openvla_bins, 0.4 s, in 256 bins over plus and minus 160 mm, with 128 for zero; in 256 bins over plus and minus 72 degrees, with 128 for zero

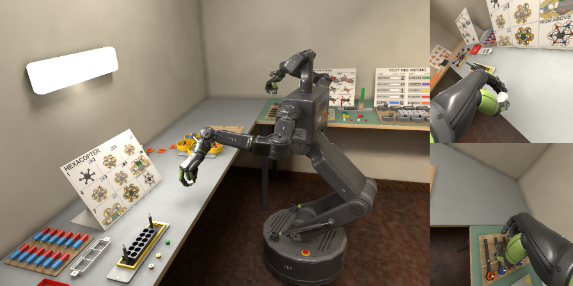R 399 -344 2193, 7 91 40, -59 -29 76, 11, tips 17 29 106, 18 65 108, 6 44 74, -10 40 66, -21 39 59. L -109 169 1352, 5 93 37, 81 -25 53, 19, tips 16 -28 125, 24 -60 125, 6 -64 126, -10 -41 57, -22 -41 51. Base. Camera 1590, -8 -92 -39

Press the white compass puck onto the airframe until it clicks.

128 128 128 128 128 128 28 128 128 128 128 128 128 128 128 128 128 128 128 128 128 128 125 79 148 131 155 139 9 128 127 127 128 128 128 128 129 127 129 127 127 128 128 128 128 128 128
